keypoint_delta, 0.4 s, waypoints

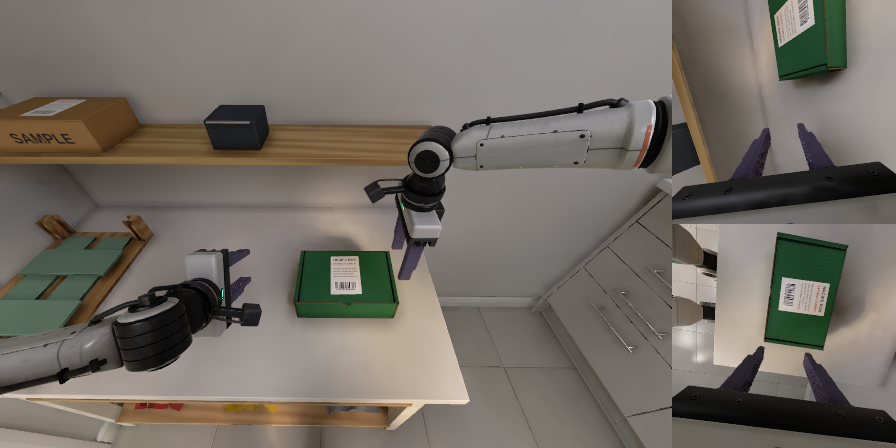R 144 433 338, 0 100 1, 0 -1 100, 72. L -200 433 317, 0 61 79, 0 79 -61, 50. Base. Head 0 44. Camera 1376, 0 69 72, 100 0 0

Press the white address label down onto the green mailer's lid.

R566472483500501502500499502 L500501500500496503500503498 B500500500
